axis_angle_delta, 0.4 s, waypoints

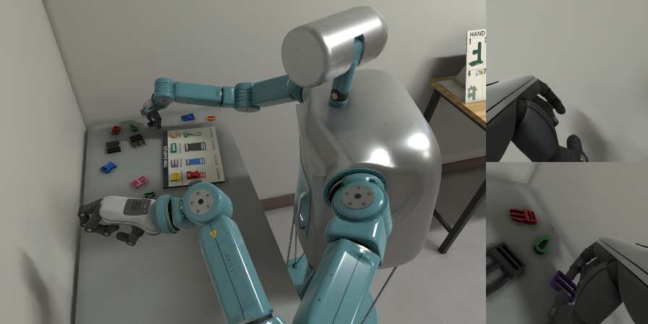R 643 -447 28, 0 0 -100, 61 -79 0, 10, tips 18 29 107, 18 64 108, 6 44 67. L 570 261 303, 57 0 -82, -82 0 -57, 23, tips 17 -20 106, 17 -73 107, 7 -43 74. Base. Camera 328 660 852, -2 -74 -67, -100 0 2

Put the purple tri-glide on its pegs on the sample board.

right position: -5.0 9.6 0.5; rotation: 0.01 0.01 1.00 31.0; gripper: 0.0; thumb: 0.0 0.4 -0.2; index: 0.1 -0.6 -0.2; middle: 0.0 0.0 -0.4
left position: 0.0 0.0 0.0; gripper: 2.4; thumb: 0.0 0.0 0.0; index: 0.0 0.0 0.1; middle: 0.0 0.0 0.0
base: 0.0 0.0 0.0
